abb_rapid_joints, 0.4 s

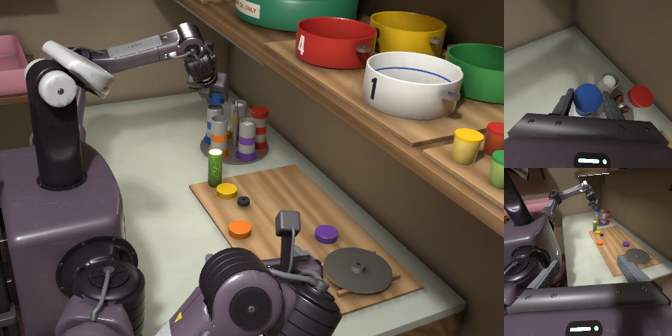R joints 88 119 -41 116 -77 87 -123, 254 -321 327, 21 91 -36, 98 -22 0, 110. L joints 139 67 -128 82 -76 -22 -34, 576 590 161, 46 54 -71, 76 -65 1, 53. Torso joints 528. Base. Camera -41 -868 827, 40 77 -50, 90 -43 5
T_ROB_R: MoveAbsJ [87.8,118.6,-40.7,115.7,-77.4,87.2,-122.9], vmax, fine, tool0;
T_ROB_R: g_MoveTo 110.0;
T_ROB_L: MoveAbsJ [138.7,67.1,-127.9,82.0,-76.0,-22.1,-34.2], vmax, fine, tool0;
T_ROB_L: g_MoveTo 53.1;
Set_torso [528.1];
Set_base [0.0,0.0,0.0];

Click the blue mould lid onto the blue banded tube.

T_ROB_R: MoveAbsJ [87.7,118.6,-40.7,115.7,-77.4,87.2,-122.9], vmax, fine, tool0;
T_ROB_L: MoveAbsJ [137.1,66.9,-128.3,81.6,-74.8,-22.8,-33.9], vmax, fine, tool0;
T_ROB_L: g_MoveTo 43.1;
Set_base [-0.1,0.0,0.0];
